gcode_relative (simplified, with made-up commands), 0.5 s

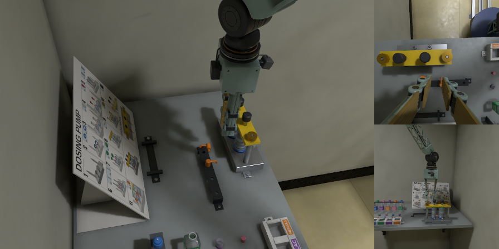R 378 -664 181, -1 0 -100, 17 98 0, 29. Base. Camera 658 -42 885, -18 -66 -73, -98 22 4

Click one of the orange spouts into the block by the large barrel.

G91 G1 X36.3 Y14.8 Z-82.7 A0.3 B0.1 C8.3 S29.3
